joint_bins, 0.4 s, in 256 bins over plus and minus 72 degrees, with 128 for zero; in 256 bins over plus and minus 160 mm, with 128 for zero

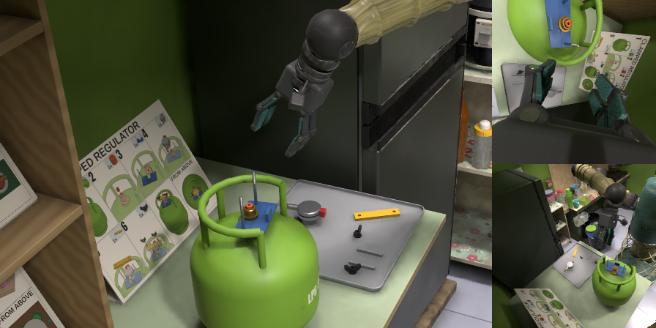R joints 138 35 68 107 105 74 -16, 721 -65 402, 45 5 -89, 89 -13 44, 70. Torso joints 493. Camera 130 1133 1167, 41 -74 -53, -89 -45 -7

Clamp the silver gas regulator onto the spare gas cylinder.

131 149 120 145 100 116 171 179 128
